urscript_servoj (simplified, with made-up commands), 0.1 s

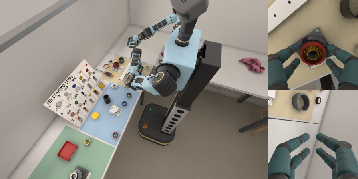R joints 66 88 -95 124 -155 33 -124, 500 -341 160, 74 8 -67, 64 24 73, 13, tips 19 -15 131, 19 14 131, -19 14 131, -19 -14 131. L joints 46 -12 -80 69 43 -92 133, 349 -141 37, 0 1 -100, -57 -82 -1, 59, tips 18 37 131, 19 -38 131, -19 -38 131, -19 37 131. Torso joints 786. Base. Camera 70 616 937, 21 -52 -83, -93 -37 0
right: servoj([1.1515, 1.5390, -1.6498, 2.1557, -2.7040, 0.5780, -2.1717])
right: rq_move(226)
right: set_thumb([0.019, -0.015, 0.131])
right: set_index([0.019, 0.014, 0.131])
right: set_middle([-0.019, 0.014, 0.131])
right: set_ring([-0.019, -0.014, 0.131])
left: servoj([0.8026, -0.2136, -1.3938, 1.2129, 0.7492, -1.5980, 2.3160])
left: rq_move(120)
left: set_thumb([0.018, 0.037, 0.131])
left: set_index([0.019, -0.038, 0.131])
left: set_middle([-0.019, -0.038, 0.131])
left: set_ring([-0.019, 0.037, 0.131])
set_torso([0.786])
set_base([0.000, 0.000, 0.0000])

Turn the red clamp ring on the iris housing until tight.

right: set_index([0.019, 0.015, 0.131])
right: set_middle([-0.019, 0.015, 0.131])
right: set_ring([-0.019, -0.015, 0.131])
left: servoj([0.8022, -0.2163, -1.3960, 1.2094, 0.7480, -1.5954, 2.3147])
left: rq_move(155)
left: set_thumb([0.018, 0.026, 0.131])
left: set_index([0.019, -0.026, 0.131])
left: set_middle([-0.019, -0.027, 0.131])
left: set_ring([-0.019, 0.026, 0.131])
set_base([0.000, 0.000, -0.0001])
